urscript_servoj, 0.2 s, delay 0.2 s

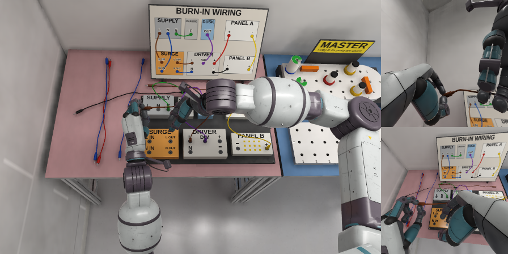R joints 92 34 -74 113 73 -83 118, 613 74 320, -21 61 -76, 78 -36 -51, 28, tips 21 33 153, 34 82 154, 9 82 155. L joints 18 11 -4 125 5 -31 33, 704 164 305, 84 -37 -41, -52 -27 -81, 0, tips 24 -44 133, 27 -70 135, 9 -56 79. Torso joints 552. Base. Camera 216 198 1201, 38 -18 -91, -28 -96 7
servoj([1.5973, 0.5885, -1.2895, 1.9739, 1.2770, -1.4571, 2.0515]) # right
rq_move(194) # right
set_thumb([0.021, 0.033, 0.153]) # right
set_index([0.034, 0.082, 0.154]) # right
set_middle([0.009, 0.082, 0.155]) # right
servoj([0.3056, 0.1947, -0.0707, 2.1797, 0.0907, -0.5390, 0.5689]) # left
rq_move(255) # left
set_thumb([0.024, -0.044, 0.133]) # left
set_index([0.027, -0.070, 0.135]) # left
set_middle([0.009, -0.056, 0.079]) # left
set_torso([0.552])
set_base([0.000, 0.000, 0.0000])

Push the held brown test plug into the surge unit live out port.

servoj([1.5908, 0.5447, -1.2135, 1.8649, 1.3619, -1.4224, 2.3245]) # right
set_thumb([0.021, 0.034, 0.154]) # right
set_index([0.034, 0.082, 0.155]) # right
servoj([0.3059, 0.1954, -0.0706, 2.1769, 0.0919, -0.5376, 0.5691]) # left
set_thumb([0.024, -0.048, 0.131]) # left
set_index([0.028, -0.064, 0.131]) # left
set_base([0.000, 0.000, -0.0001])
